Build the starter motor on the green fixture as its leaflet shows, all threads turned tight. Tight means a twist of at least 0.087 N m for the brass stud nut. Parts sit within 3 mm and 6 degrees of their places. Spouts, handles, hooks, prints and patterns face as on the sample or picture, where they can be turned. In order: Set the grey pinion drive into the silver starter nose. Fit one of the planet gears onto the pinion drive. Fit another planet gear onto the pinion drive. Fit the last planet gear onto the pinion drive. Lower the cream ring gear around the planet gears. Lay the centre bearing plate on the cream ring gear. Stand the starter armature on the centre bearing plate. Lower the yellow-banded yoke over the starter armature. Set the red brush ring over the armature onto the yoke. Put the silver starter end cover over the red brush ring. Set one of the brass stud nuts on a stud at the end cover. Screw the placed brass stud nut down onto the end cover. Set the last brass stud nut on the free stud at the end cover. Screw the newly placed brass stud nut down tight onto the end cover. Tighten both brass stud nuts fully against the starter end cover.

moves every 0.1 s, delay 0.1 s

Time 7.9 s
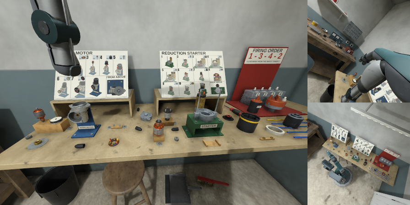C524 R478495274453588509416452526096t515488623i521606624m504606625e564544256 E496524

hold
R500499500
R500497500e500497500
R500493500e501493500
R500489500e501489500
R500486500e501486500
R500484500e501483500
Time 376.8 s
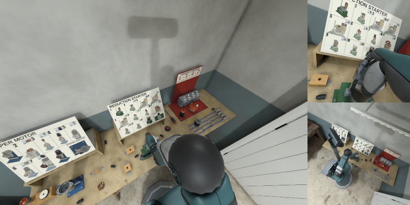C550 R492688310463593506494491599000t516536605i518557608m506545563e526557260 E562550

R501499499t501504499i501495498
Rt500499500i500501500
Rt500496500i500503499
R501499499500498498500t500495500i500504500
R500498500501495495500t500497500
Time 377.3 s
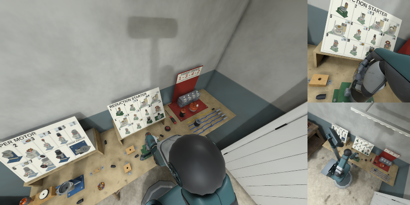C550 R492688309464593505493492599004t516533605i518560608m506545563e526557259 E562550

R499498500501492492500i499503500m500500501
R499497500502489489500t501500501m500499505
R500497500502485486500t501499501m500498507
R500498501502483484500t501499501m500499507
R499499501503482484500m500500506
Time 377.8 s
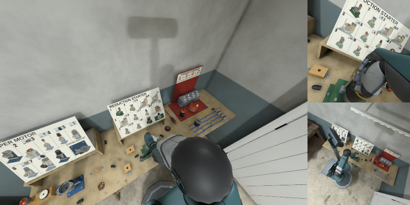C550 R493687310484599503469492595006t517532606i518563608m506543570e527554257 E562550

R499499500503481484500m500500502
R499499499504481485500m500500502
R499499499505481486500
R499500500505483488500
R499500500505485490500m500501501
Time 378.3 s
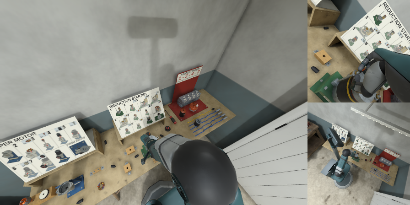C550 R493687310508599509438497579006t517532606i518563608m506543573e526553255 E562550

R500500500504489492500
R500500500503492495500
hold
R500500499500499499500
hold
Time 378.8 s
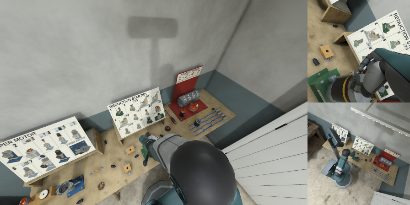C550 R493687310515598515429500571007t517532606i518563608m506544574e526553254 E562550

hold
R500500500502499500500
R500500500504497500500
R500501499507495499500
R500502499508494499500
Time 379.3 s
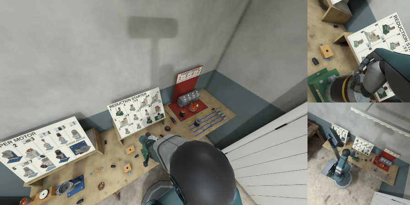C550 R493687310514597521426496567007t517532606i518563608m506544574e526554255 E562550

R500502500508495499500
R500502500506496499500
hold
hold
hold
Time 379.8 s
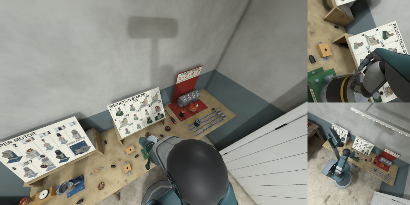C550 R493687311514594530422492562007t517532606i518563608m506544574e525555256 E562550

Rt500505501i501495500
hold
Rt500504500i501495500
Ri500500499
Rt500498499i500498499
Rt501499498i501496498m500500498
Rm500500497
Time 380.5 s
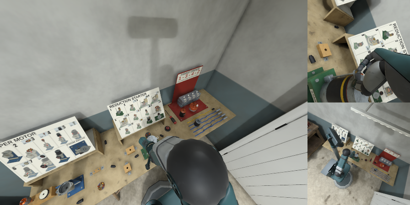C550 R493687311514594530422492563001t517535606i518559608m506544574e525555256 E562550

Rt500502499i500496498m500500497
Ri500495498m500500497
Rt500502500m500500497
R501501499t500503499i501494498m500500497
R501502499i501494497
R501504499t500504498i501493497
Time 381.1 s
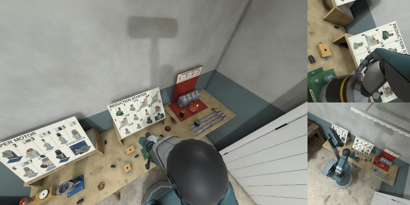C550 R493687311514594530422492563000t518536605i518557608m507544568e525555256 E562550

R501505499500501501500t501505498
R501505499498503502500
R501505499496506504500i501492496
R501505499494509505500t501507497
R502505499492511507500
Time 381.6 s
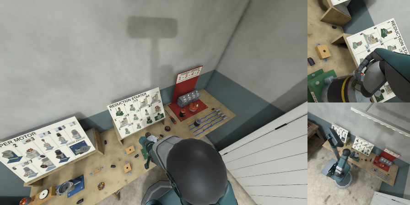C550 R493688311511596524428490569000t517536605i518557607m507544568e525555256 E562550

R502504499491513509500t502508497i502491496m500500499
R502504499492515510500
R502504499492515510500t503509496i502490495m500500499
R502504499493515511500
R502504498493515511500t504510495i502489495m500500499
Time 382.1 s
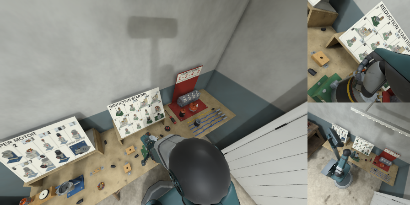C550 R493688310498599510449490586000t515536605i519557607m507544567e526555257 E562550

R502504498494515511500
R501504498494515512500t504511494i501488494m500500499
R500504498495515512500t504512494i499487493
R500503498496515513500
R501503499497514512500t505512494i500486491m500501499
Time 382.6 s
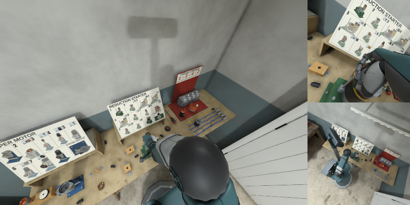C550 R492688310478597504476491597000t516536605i518557608m507544566e526556258 E562550

R502503499497513512500
R502503499498510510500t505513493i503485491m500501498
R501503499499508507500
R501503499499505505500t505514493i503484490
hold
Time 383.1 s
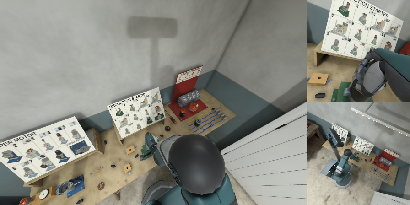C550 R492688310464593506493491599000t517537604i520557608m507545564e526557260 E562550

R500503499
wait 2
R500501499t502507497i500491495
R500499499t499500500i500499500
R500499499t500498501i500502500
Rt500495501i500504500
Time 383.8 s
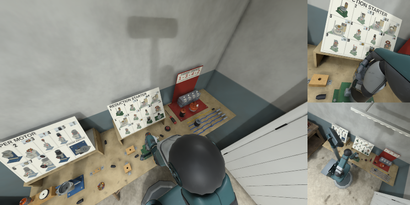C550 R492688309463593506494492599000t516536605i519558609m507545563e526557259 E562550

R500499499500498498500i500504500
R500498500501495495500t500498499
R500497501502491491500t501499500i500502500m500499505
R500497501502489489500i499501499m500498507
R499498500502486486500t501499501m500498508
